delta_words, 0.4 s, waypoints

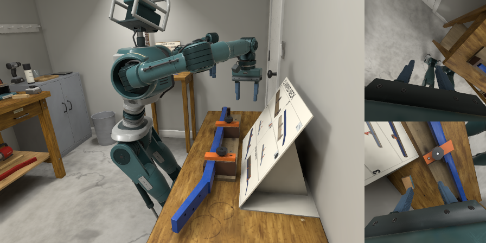R 248 291 1011, 0 100 -1, -87 0 49, 62. L 163 277 1497, -1 100 0, 13 0 -99, 53. Base. Camera 1338, -2 35 94, 100 7 0

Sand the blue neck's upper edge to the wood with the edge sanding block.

R right 99 down 112 near 19 cw 1 L right 0 B500500500
